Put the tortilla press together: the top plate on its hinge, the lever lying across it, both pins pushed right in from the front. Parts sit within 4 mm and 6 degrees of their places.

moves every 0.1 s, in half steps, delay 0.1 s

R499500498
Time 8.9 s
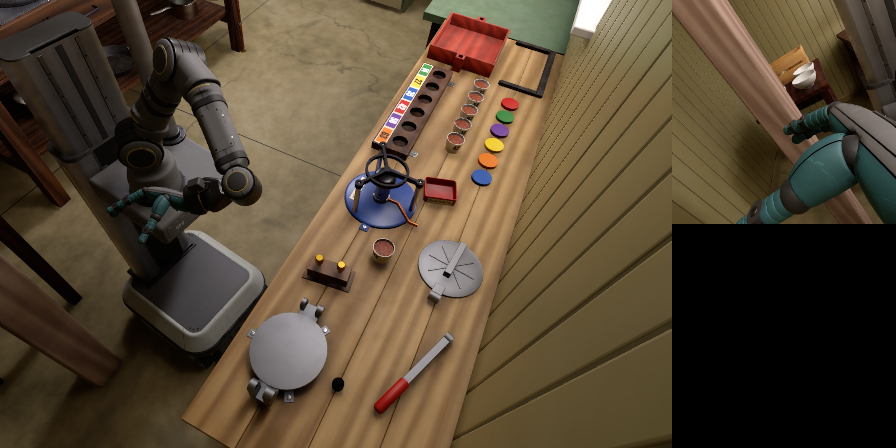C554 R415659360435522427426507567080t513490603i518589604m503590605e428631442

R499494498
R499482498e500482500
R499464498e500464500
R499446498e500448500
R499432498e498440501
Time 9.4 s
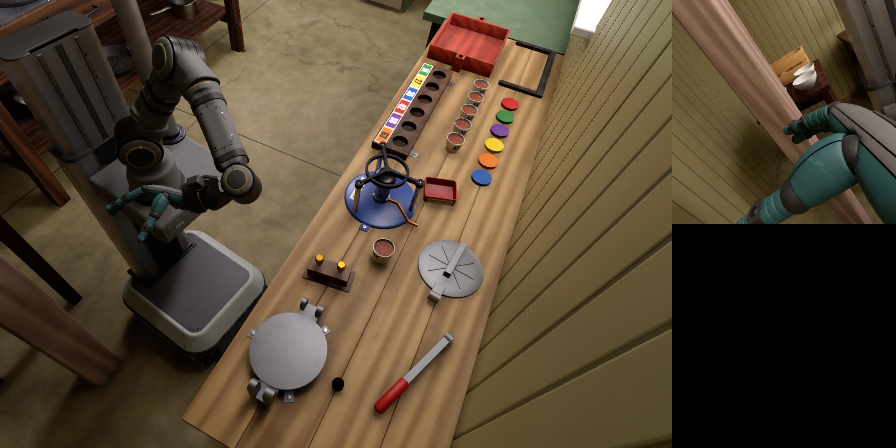C554 R415656360435522427426507567080t513490603i518589604m503590605e428627442

R500430500e498438501
R500434500e498438501
R499438498e500440500
R499440498e500440500
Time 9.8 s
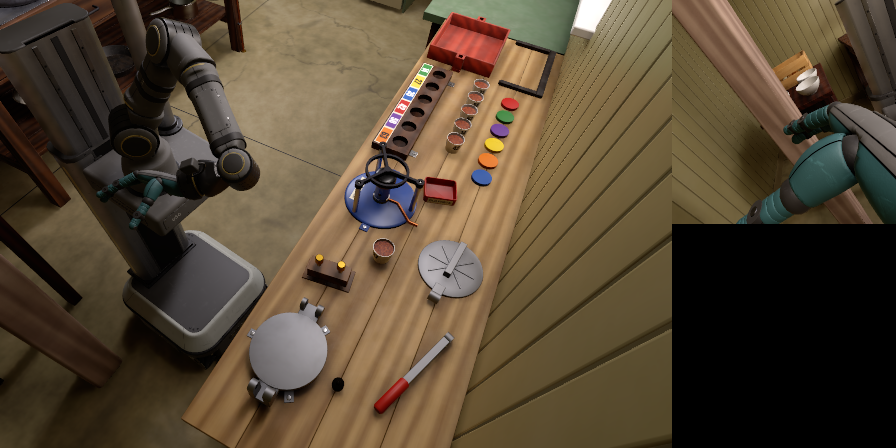C554 R415646360435522427426507567080t513490603i518589604m503590605e428620443

R499444498e502442499
R501456497e504446499
hold
hold
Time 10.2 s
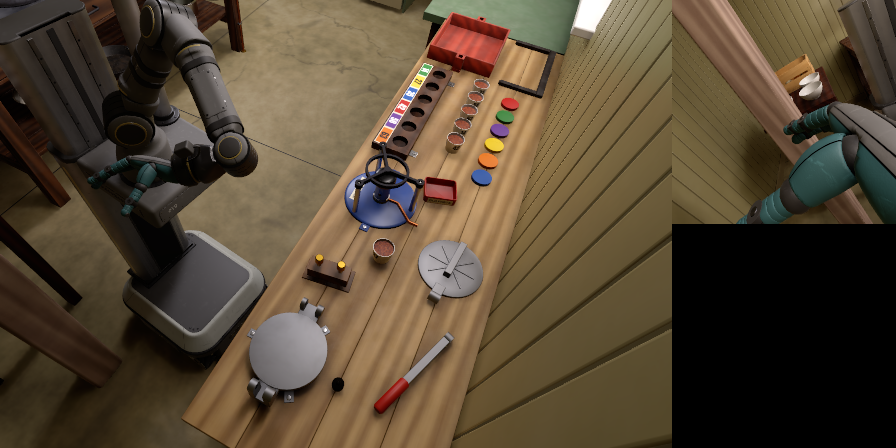C554 R415638360435522427426507567080t513490603i518589604m503590605e428611443

hold
hold
hold
B504500502
B514501506
